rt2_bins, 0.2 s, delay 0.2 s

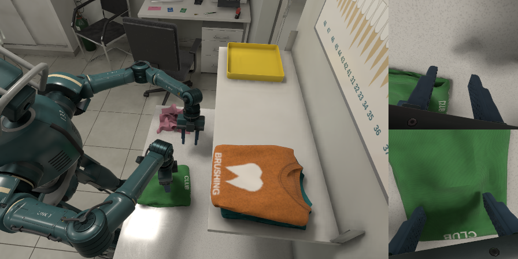R 462 -25 976, 0 1 -100, -18 98 1, 78. L 537 151 993, -4 -33 -94, 100 -1 -4, 43. Base. Camera 593 -430 1813, -4 62 -78, 100 6 0

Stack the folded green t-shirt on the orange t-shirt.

0 133 122 130 131 124 151 85 127 123 128 128 128 128 155 128 128 128
